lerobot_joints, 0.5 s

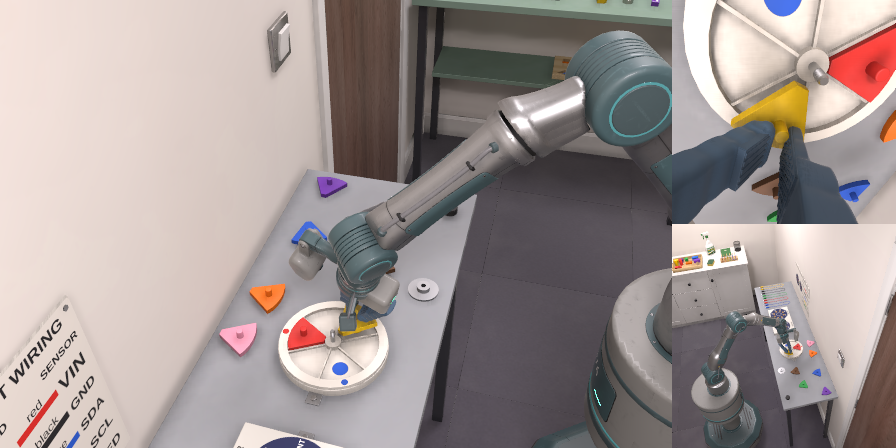R joints -16 33 98 -30 53 147, 605 60 57, 12 -39 -91, 91 -31 25, 10. Torso joints 51. Camera 466 822 910, 16 -74 -65, -98 -18 -4
{"j1.pos": -16.0, "j2.pos": 32.6, "j3.pos": 97.5, "j4.pos": -30.5, "j5.pos": 53.2, "j6.pos": 146.7, "grip.pos": 11, "t1.pos": 50.8}

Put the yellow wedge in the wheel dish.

{"j1.pos": -16.2, "j2.pos": 34.6, "j3.pos": 96.0, "j4.pos": -30.6, "j5.pos": 55.3, "j6.pos": 148.9, "grip.pos": 1, "t1.pos": 50.8}
